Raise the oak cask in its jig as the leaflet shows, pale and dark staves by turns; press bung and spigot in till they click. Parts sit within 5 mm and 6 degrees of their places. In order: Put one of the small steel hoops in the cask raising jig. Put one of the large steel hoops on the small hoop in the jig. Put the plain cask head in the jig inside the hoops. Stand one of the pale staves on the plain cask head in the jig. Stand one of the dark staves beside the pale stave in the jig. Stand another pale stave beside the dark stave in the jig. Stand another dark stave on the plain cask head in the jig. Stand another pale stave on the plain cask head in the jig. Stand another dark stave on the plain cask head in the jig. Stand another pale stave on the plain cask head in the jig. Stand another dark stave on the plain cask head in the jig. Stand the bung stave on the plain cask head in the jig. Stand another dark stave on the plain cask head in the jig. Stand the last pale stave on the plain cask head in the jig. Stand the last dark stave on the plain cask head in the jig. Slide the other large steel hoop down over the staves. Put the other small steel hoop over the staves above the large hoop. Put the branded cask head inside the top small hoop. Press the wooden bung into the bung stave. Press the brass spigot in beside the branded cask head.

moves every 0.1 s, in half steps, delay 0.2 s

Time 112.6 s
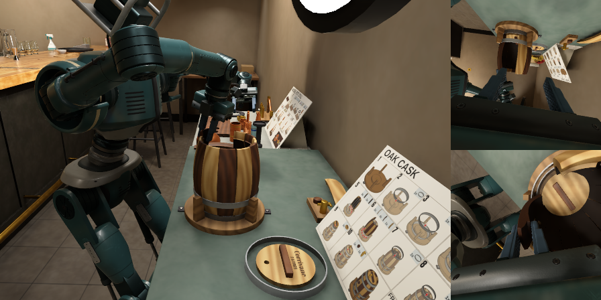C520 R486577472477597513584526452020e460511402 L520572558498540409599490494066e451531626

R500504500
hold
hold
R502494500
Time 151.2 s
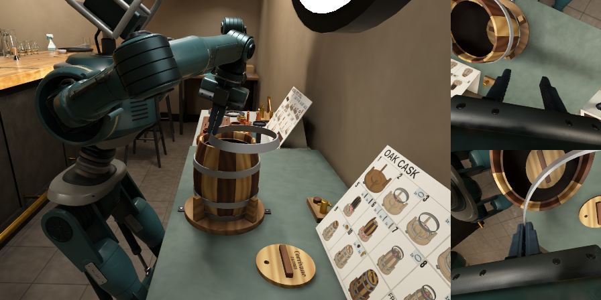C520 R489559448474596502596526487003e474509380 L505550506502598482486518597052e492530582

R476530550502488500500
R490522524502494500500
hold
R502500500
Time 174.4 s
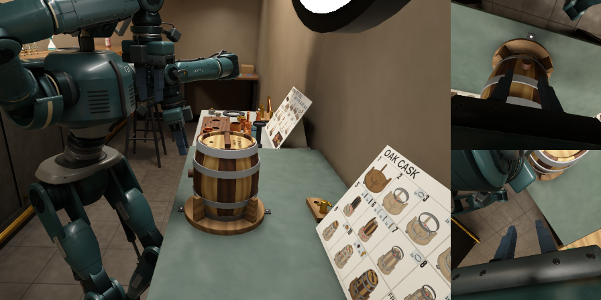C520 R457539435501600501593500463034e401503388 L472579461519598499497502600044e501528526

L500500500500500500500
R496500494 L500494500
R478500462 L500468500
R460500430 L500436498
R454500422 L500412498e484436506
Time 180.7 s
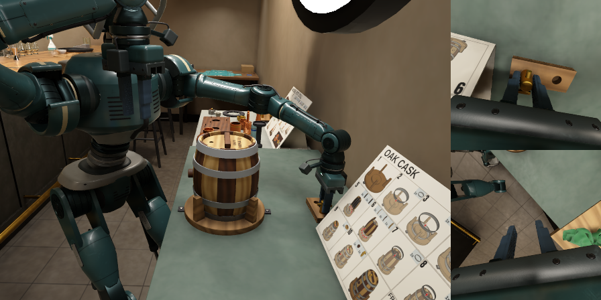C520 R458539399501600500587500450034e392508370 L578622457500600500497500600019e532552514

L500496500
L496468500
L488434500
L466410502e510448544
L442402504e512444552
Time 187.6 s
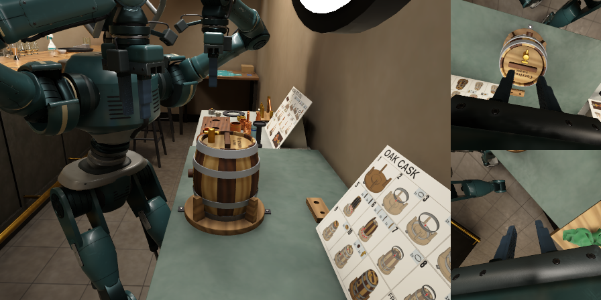C520 R458539399501600500587500450034e392508370 L491530462500600499498501600040e522500526

L500500500
hold
hold
hold
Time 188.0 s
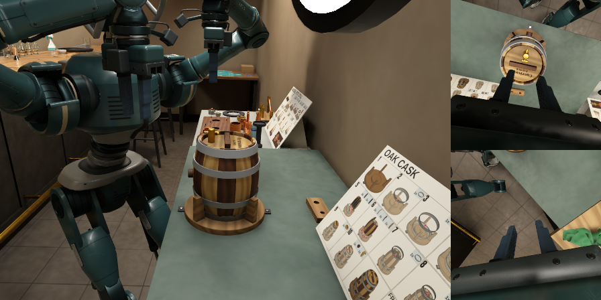C520 R458539399501600500587500450034e392508370 L492529462500600499498501600040e522499526

hold
hold
hold
hold
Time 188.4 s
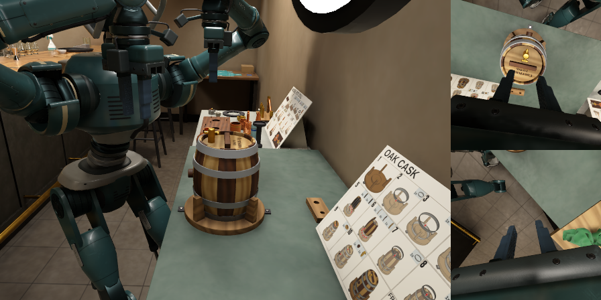C520 R458539399501600500587500450034e392508370 L492529462500600499498501600040e521499526

done
